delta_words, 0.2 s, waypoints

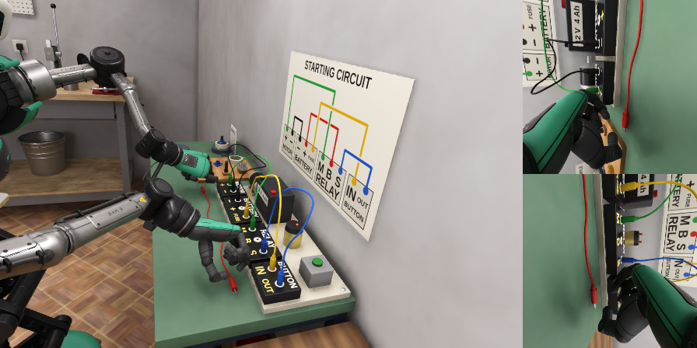R -10 449 487, 47 73 -50, 73 0 68, 13, tips 17 28 107, 18 66 108, 6 44 74, -10 41 66, -21 39 60. L -145 449 900, 9 72 69, -99 1 12, 13, tips 18 -27 107, 18 -67 108, 6 -43 74, -10 -40 66, -22 -39 59. Base. Camera 482, 4 41 91, 100 -9 0

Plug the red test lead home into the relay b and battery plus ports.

R right 1 down 18 near 2 tipnear 3 ccw 4 tipright 3 close 1t500500500i500500500m500500500r500500500l500500500 L right 1 down 17 away 2 tipaway 4 cw 4 tipright 1t500500500i500500500m500500500r500500500l500500500 B500500500
